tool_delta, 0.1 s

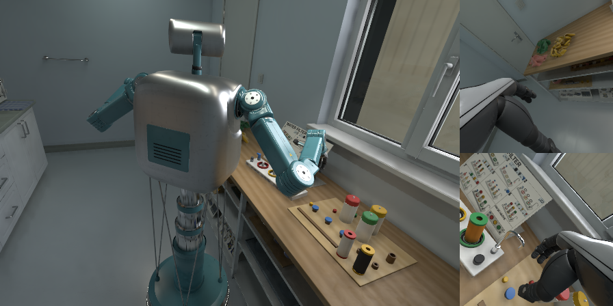R 445 523 968, 0 100 0, 76 0 65, 53, tips 15 13 124, 24 80 125, 6 81 125. L -449 460 1407, 0 100 0, -38 0 -92, 96, tips 15 12 123, 21 -106 124, 4 -106 125. Base. Camera 741, 4 43 90, 100 -8 0

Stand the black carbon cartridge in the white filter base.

R450482498500500508501t500500500i500500500m500500500 L500500500500500500500 B500500500
